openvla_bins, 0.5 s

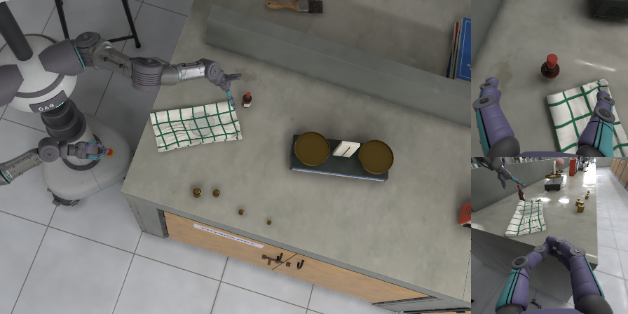R -416 -20 1711, 91 1 40, 11 95 -29, 0, tips 0 -2 96, 8 1 97, -8 2 96. L 5 -225 1838, 54 32 78, -12 95 -30, 83, tips 0 60 90, 8 -60 91, -8 -60 90. Camera 2622, 9 -30 -95

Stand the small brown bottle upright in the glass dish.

128 128 128 128 128 128 0 128 128 128 128 128 128 128 128 128 143 138 151 128 128 128 240 128 114 133 128 141 133 128 141 133
